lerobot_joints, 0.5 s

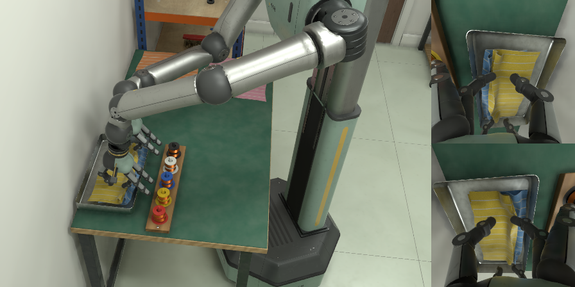R joints 30 -9 -17 62 -17 -92 -121, 609 -38 59, 3 -2 -100, -92 39 -3, 26, tips 0 -22 145, 23 99 133, 0 21 146, -23 100 132. L joints 79 5 -119 43 -54 11 -69, 675 114 64, 10 -5 -99, 91 -40 11, 24, tips 0 22 145, 23 -99 132, 0 -20 147, -23 -102 130. Torso joints 849. Base. Camera 748 1171 1294, -24 -66 -71, -95 31 4
{"right_j1.pos": 30.3, "right_j2.pos": -9.0, "right_j3.pos": -16.8, "right_j4.pos": 62.1, "right_j5.pos": -17.3, "right_j6.pos": -92.0, "right_j7.pos": -120.5, "right_grip.pos": 20, "right_thumb_x.pos": 0.0, "right_thumb_y.pos": -22.4, "right_thumb_z.pos": 145.0, "right_index_x.pos": 23.0, "right_index_y.pos": 98.5, "right_index_z.pos": 132.8, "right_middle_x.pos": 0.0, "right_middle_y.pos": 21.0, "right_middle_z.pos": 146.5, "right_ring_x.pos": -23.0, "right_ring_y.pos": 99.6, "right_ring_z.pos": 131.9, "left_j1.pos": 78.5, "left_j2.pos": 5.5, "left_j3.pos": -118.9, "left_j4.pos": 42.5, "left_j5.pos": -54.2, "left_j6.pos": 10.8, "left_j7.pos": -69.0, "left_grip.pos": 19, "left_thumb_x.pos": 0.0, "left_thumb_y.pos": 21.7, "left_thumb_z.pos": 144.8, "left_index_x.pos": 23.0, "left_index_y.pos": -99.0, "left_index_z.pos": 132.4, "left_middle_x.pos": 0.0, "left_middle_y.pos": -20.4, "left_middle_z.pos": 146.5, "left_ring_x.pos": -23.0, "left_ring_y.pos": -101.7, "left_ring_z.pos": 130.0, "t1.pos": 849.3, "forward.pos": 0.0, "left.pos": 0.0, "turn_left.pos": 0.0}

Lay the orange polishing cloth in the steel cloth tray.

{"right_j1.pos": 28.3, "right_j2.pos": -9.2, "right_j3.pos": -16.7, "right_j4.pos": 66.4, "right_j5.pos": -17.8, "right_j6.pos": -94.7, "right_j7.pos": -120.0, "right_grip.pos": 21, "right_thumb_x.pos": 0.0, "right_thumb_y.pos": -23.7, "right_thumb_z.pos": 144.7, "right_index_x.pos": 23.0, "right_index_y.pos": 102.5, "right_index_z.pos": 128.9, "right_middle_x.pos": 0.0, "right_middle_y.pos": 22.0, "right_middle_z.pos": 146.3, "right_ring_x.pos": -23.0, "right_ring_y.pos": 103.4, "right_ring_z.pos": 128.5, "left_j1.pos": 79.7, "left_j2.pos": 7.9, "left_j3.pos": -117.9, "left_j4.pos": 47.3, "left_j5.pos": -54.8, "left_j6.pos": 8.9, "left_j7.pos": -67.8, "left_grip.pos": 21, "left_thumb_x.pos": 0.0, "left_thumb_y.pos": 23.3, "left_thumb_z.pos": 144.9, "left_index_x.pos": 23.0, "left_index_y.pos": -103.0, "left_index_z.pos": 128.4, "left_middle_x.pos": 0.0, "left_middle_y.pos": -20.8, "left_middle_z.pos": 146.7, "left_ring_x.pos": -23.0, "left_ring_y.pos": -101.8, "left_ring_z.pos": 130.0, "t1.pos": 849.2, "forward.pos": 0.1, "left.pos": 0.0, "turn_left.pos": 0.0}
